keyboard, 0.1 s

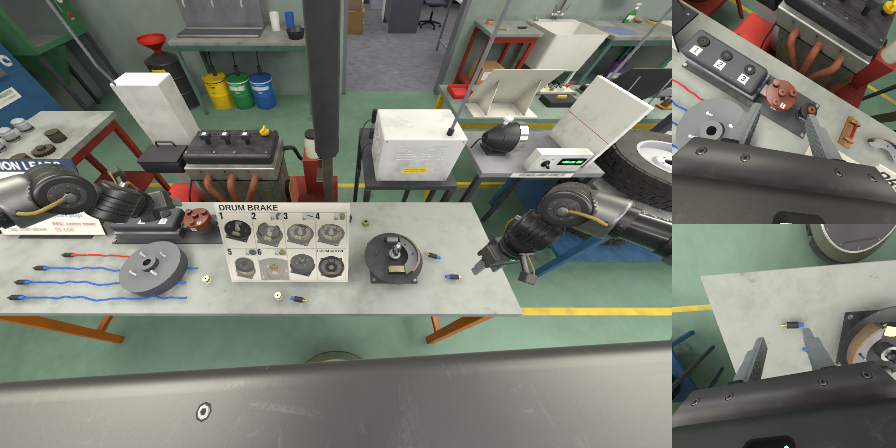R 451 626 287, 0 100 0, -99 0 -16, 50. L -518 519 444, -22 77 60, 94 0 34, 62. Base. Camera 785, 0 81 59, 100 0 0

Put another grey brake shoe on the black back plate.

R> e1 B 0 0 -3.6
